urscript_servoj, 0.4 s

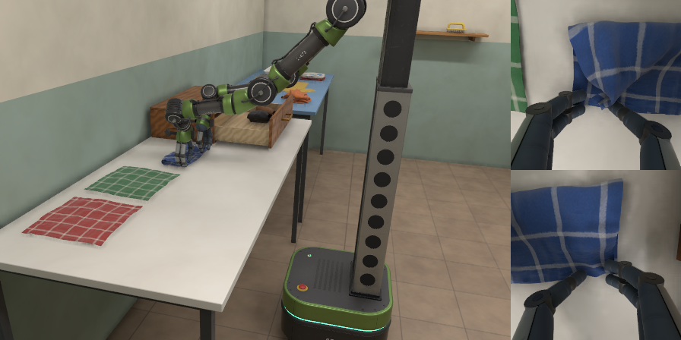R joints -16 36 45 40 -69 100, 647 11 20, 0 0 -100, -9 -100 0, 26, tips 0 -22 146, 12 21 147, -12 21 147. L joints 4 37 43 40 -87 76, 663 187 19, 1 0 -100, -9 -100 0, 30, tips 0 26 145, 12 -22 146, -12 -22 147. Torso joints 679. Base. Camera 23 1727 642, 20 -91 -37, -97 -23 3
servoj([-0.2823, 0.6196, 0.7898, 0.6935, -1.2095, 1.7513]) # right
rq_move(203) # right
set_thumb([0.000, -0.022, 0.146]) # right
set_index([0.012, 0.021, 0.147]) # right
set_middle([-0.012, 0.021, 0.147]) # right
servoj([0.0615, 0.6443, 0.7419, 0.6910, -1.5151, 1.3332]) # left
rq_move(193) # left
set_thumb([0.000, 0.026, 0.145]) # left
set_index([0.012, -0.022, 0.146]) # left
set_middle([-0.012, -0.022, 0.147]) # left
set_torso([0.679])
set_base([0.000, 0.000, 0.0000])

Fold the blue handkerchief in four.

servoj([-0.2719, 0.6117, 0.8064, 0.6929, -1.2231, 1.7483]) # right
rq_move(175) # right
set_thumb([0.000, -0.030, 0.146]) # right
set_index([0.012, 0.029, 0.147]) # right
set_middle([-0.012, 0.029, 0.147]) # right
servoj([0.0726, 0.6488, 0.7385, 0.6890, -1.5226, 1.3249]) # left
rq_move(169) # left
set_thumb([0.000, 0.031, 0.145]) # left
set_index([0.012, -0.030, 0.146]) # left
set_middle([-0.012, -0.030, 0.147]) # left
